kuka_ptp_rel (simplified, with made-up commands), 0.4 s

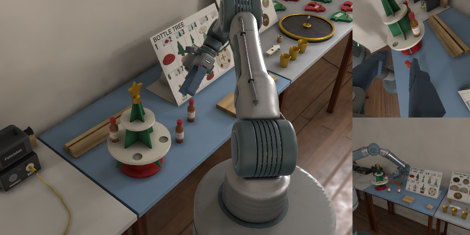R joints 53 65 67 33 89 72, 473 -365 184, 10 76 -64, 69 -52 -51, 52. Torso joints 288. Base. Camera -177 644 1074, 43 -63 -65, -83 -56 0

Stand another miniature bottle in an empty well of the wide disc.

PTP_REL {A1 10.63, A2 1.68, A3 7.57, A4 16.70, A5 -13.12, A6 -21.67}
